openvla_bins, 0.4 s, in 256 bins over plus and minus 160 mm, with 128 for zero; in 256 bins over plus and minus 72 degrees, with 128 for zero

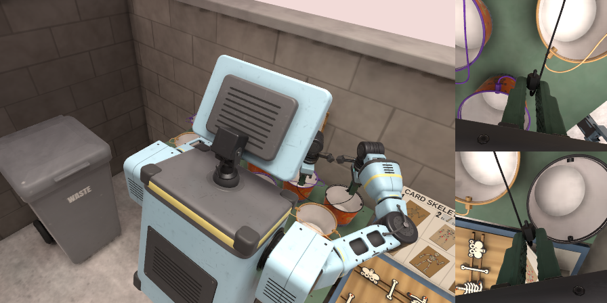R 506 159 1142, -4 77 64, 24 -61 75, 12. L 309 124 1171, -6 77 64, -24 61 -76, 13. Base. Camera 1081, 5 -77 -64

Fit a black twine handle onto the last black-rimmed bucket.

128 128 128 128 128 128 0 128 128 128 128 128 128 0 203 120 119
